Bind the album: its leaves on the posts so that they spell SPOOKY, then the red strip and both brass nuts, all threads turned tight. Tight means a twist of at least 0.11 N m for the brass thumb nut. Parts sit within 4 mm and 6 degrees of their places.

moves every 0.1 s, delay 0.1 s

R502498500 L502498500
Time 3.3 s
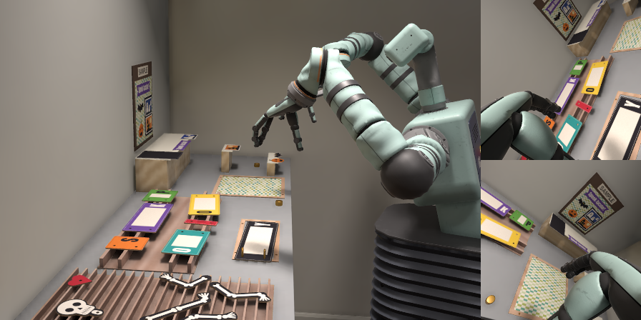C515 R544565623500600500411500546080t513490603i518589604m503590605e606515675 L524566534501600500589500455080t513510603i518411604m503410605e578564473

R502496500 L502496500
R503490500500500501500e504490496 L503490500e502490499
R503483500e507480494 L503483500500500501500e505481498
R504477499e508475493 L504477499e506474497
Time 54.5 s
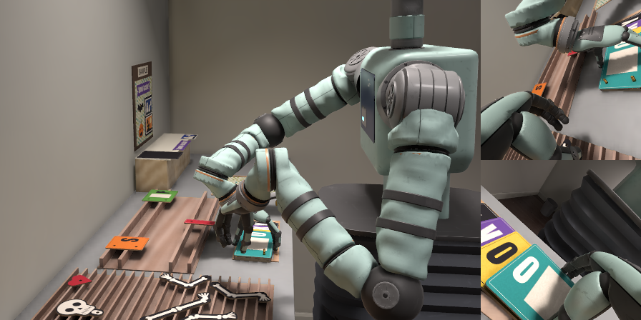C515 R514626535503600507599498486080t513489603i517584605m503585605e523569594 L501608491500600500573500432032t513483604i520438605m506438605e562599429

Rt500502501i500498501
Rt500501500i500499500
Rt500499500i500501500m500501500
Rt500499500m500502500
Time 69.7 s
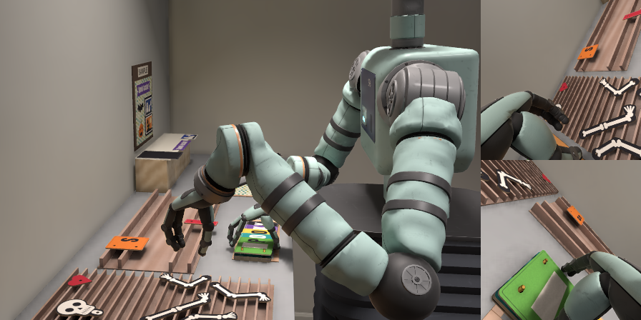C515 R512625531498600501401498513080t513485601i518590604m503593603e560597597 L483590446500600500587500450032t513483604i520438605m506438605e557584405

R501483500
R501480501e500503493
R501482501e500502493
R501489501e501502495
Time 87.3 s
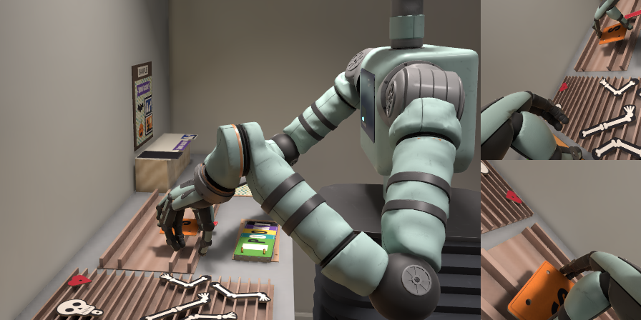C515 R476613531494600504401494511080t513489603i518585605m504584605e536585592 L483590446500600500587500450032t513483604i520438605m506438605e557584405

R556500505
R555500506502501499500
R552503506502501499500e536521500
R546507505501501499500e532515502
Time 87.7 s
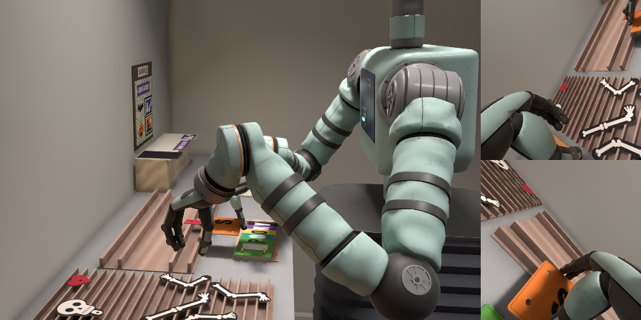C515 R496613533495600506401494512080t513489603i518585605m504584605e548593593 L483590446500600500587500450032t513483604i520438605m506438605e557584405

R534510504501501499500e524509503
R522509502
R512505501
hold
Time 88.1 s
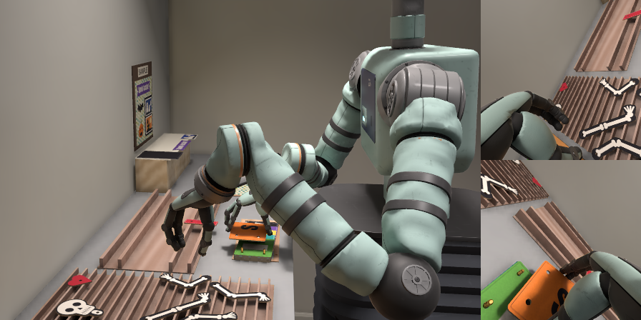C515 R509617534495600507401494513080t513489603i518585605m504584605e559597595 L483590446500600500587500450032t513483604i520438605m506438605e557584405

Rt499502501m500497501
hold
R501499500
R502500497498500500500
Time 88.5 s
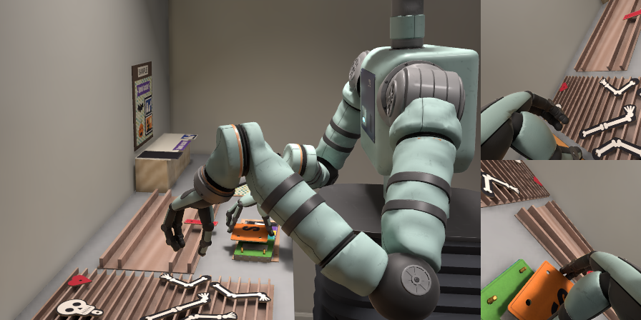C515 R510617534496600507401495513080t512489603i518585606m504584605e560597595 L483590446500600500587500450032t513483604i520438605m506438605e557584405

R503500494496500501500
R505501491494500501500
R506502488494500501500
R505503490495500501500
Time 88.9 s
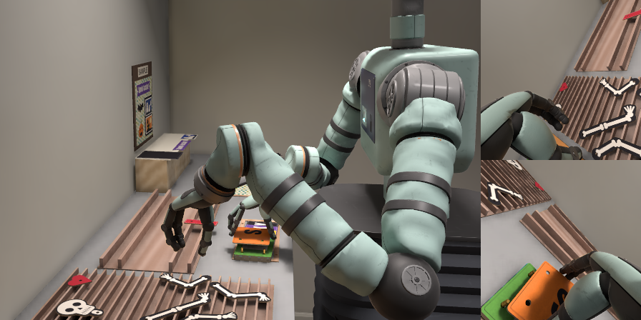C515 R511618530494600499401495514080t512489603i518585606m503584605e560598594 L483590446500600500587500450032t513483604i520438605m506438605e557584405

R504504493496500501500
R502503497
R501502500499500500500
R501501500
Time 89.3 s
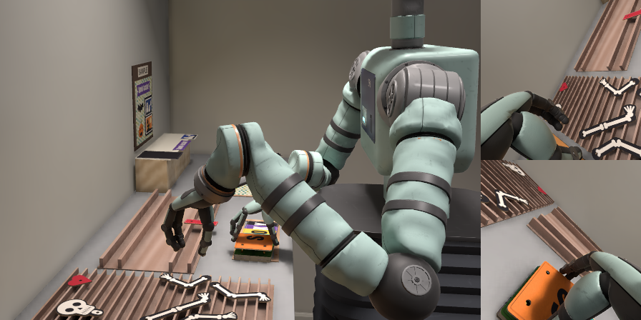C515 R512620527494600496401494514080t512489603i518585606m503584605e560598595 L483590446500600500587500450032t513483604i520438605m506438605e557584405

R501501501e496498502
R501502501
R500502501
hold
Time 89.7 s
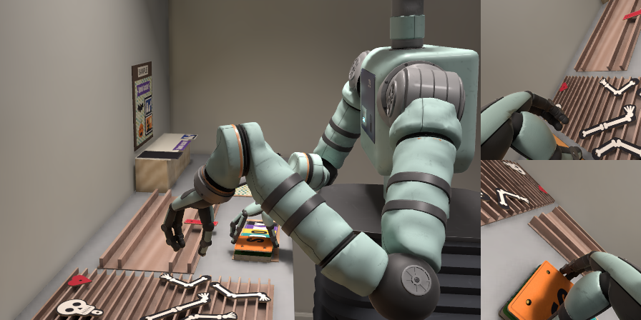C515 R512622527494600496401495514080t512489603i518585606m503584605e559597596 L483590446500600500587500450032t513483604i520438605m506438605e557584405

hold
hold
R502501500
R501503500
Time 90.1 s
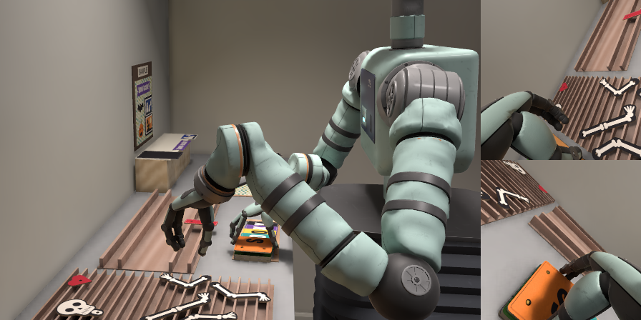C515 R512622527494600496401495514080t512489603i518585606m503584605e559597596 L483590446500600500587500450032t513483604i520438605m506438605e557584405

R501504501
R501504501
hold
hold
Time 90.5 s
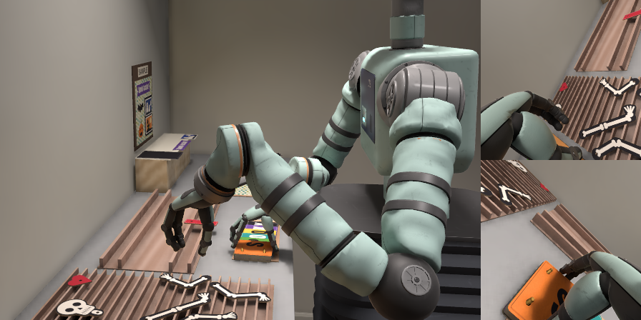C515 R512624527494600495401495514080t512489603i518585606m503584605e559597596 L483590446500600500587500450032t513483604i520438605m506438605e557584405

R501499501
hold
Rt501502501m500499500
Rt500501500
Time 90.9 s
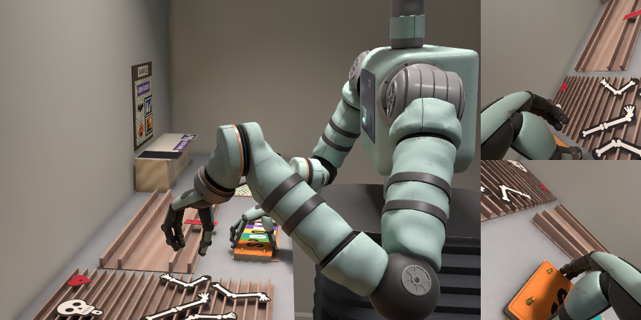C515 R512624527494600495401495514080t512489603i518585606m503584605e559597596 L483590446500600500587500450032t513483604i520438605m506438605e557584405

Rt500499500m500501500
Ri500501499m500501500
Rt500498499i500503499m500502500
Rt500497499i500505498m500505500
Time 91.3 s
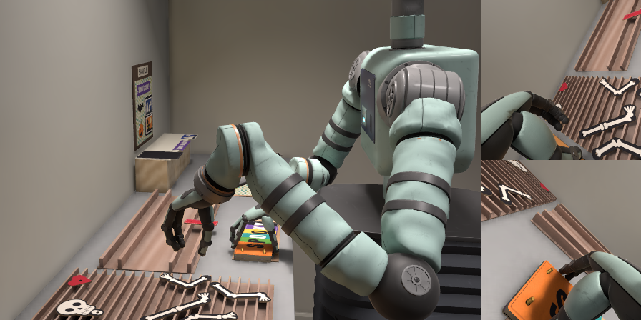C515 R512624527494600496401495514080t512488603i518585606m503585605e559597596 L483590446500600500587500450032t513483604i520438605m506438605e557584405

Rt500497498i500508496m500508498
hold
Rm500504498
Rt502500500
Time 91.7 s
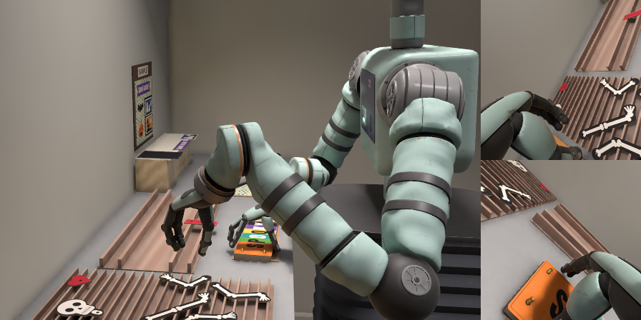C515 R512624527494600496401495514080t512484601i518589604m503593604e559597596 L483590446500600500587500450032t513483604i520438605m506438605e557584405

Rt500500501
hold
Rt500501500
hold
hold
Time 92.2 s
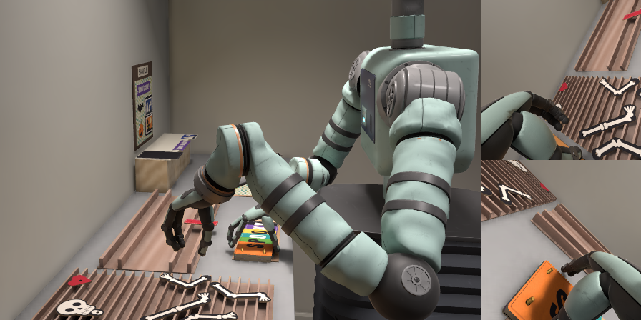C515 R512624527494600496401495514080t513485602i518589604m503594603e559597596 L483590446500600500587500450032t513483604i520438605m506438605e557584405

hold
hold
hold
R501493501
R501487501
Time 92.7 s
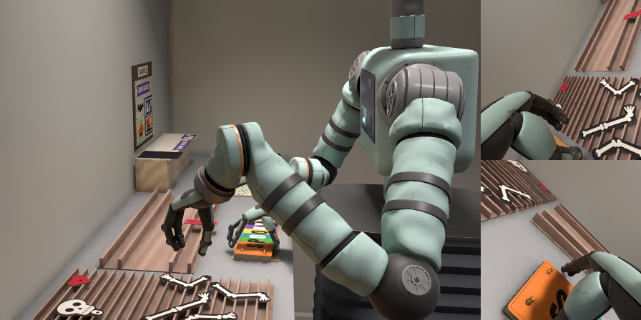C515 R512623527494600496401495514080t513486601i518590604m503594603e559597596 L483590446500600500587500450032t513483604i520438605m506438605e557584405

R501481500
R501476500e501503491
R501478501e500502491
R501484501e501502492
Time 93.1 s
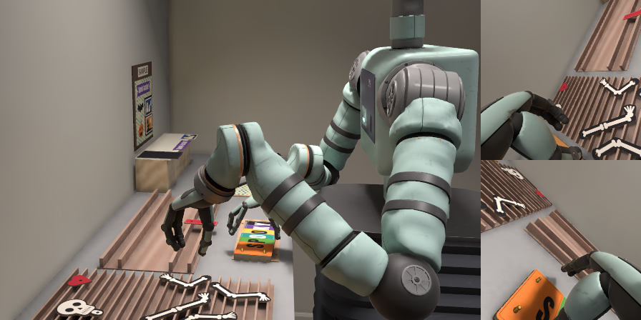C515 R512614527494600495401495514080t513486601i518590604m503594603e560598593 L483590446500600500587500450032t513483604i520438605m506438605e557584405

R501491501i500503498
hold
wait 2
Rm500499500
Ri499502499m500487501
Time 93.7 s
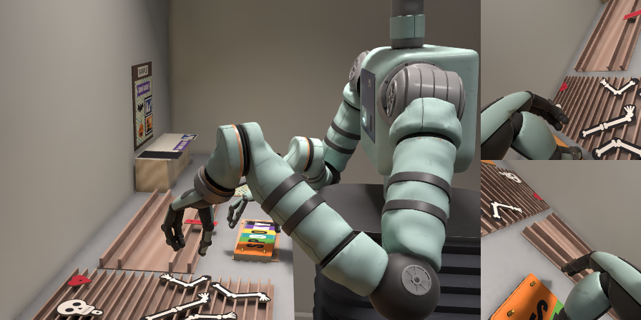C515 R512613527494600496401495514080t513486601i517590604m503593603e561599592 L483590446500600500587500450032t513483604i520438605m506438605e557584405

Rt499502501i497501499m500460491
Rt499503502i496500500m501449471
Rt500503502m502463463
Rm501483474
